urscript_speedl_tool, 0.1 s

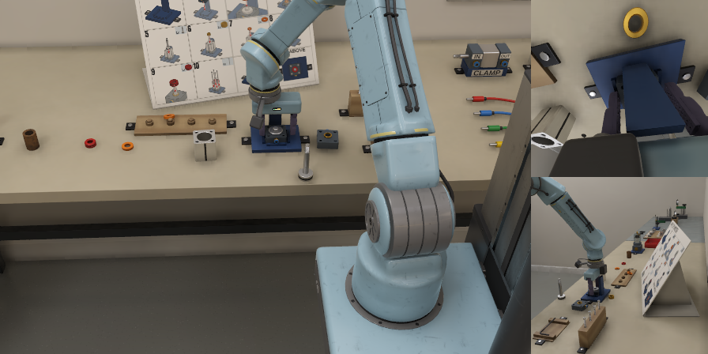R 5 867 1160, 0 100 0, 100 0 4, 57. Camera 901, 1 66 75, 100 -1 0

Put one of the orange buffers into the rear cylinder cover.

speedl(in_tool([-0.003, -0.008, -0.078, 0.00, 0.00, 0.00]), a=5)
rq_move(55)
